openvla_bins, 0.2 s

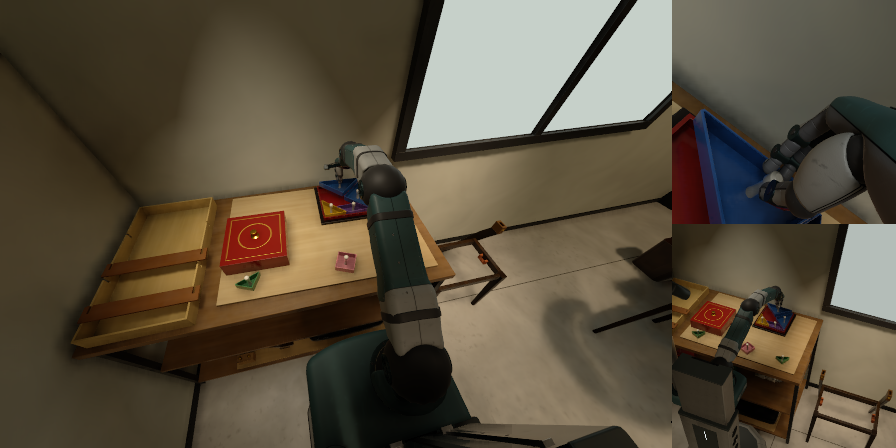R 17 -205 1019, -2 64 77, -13 -76 63, 7, tips 15 33 124, 24 54 125, 7 56 126. Base. Camera 731, 0 -66 -75

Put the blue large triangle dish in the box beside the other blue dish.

128 133 134 128 128 128 0 128 128 128 128 128 128 128 128 128 128 128 128
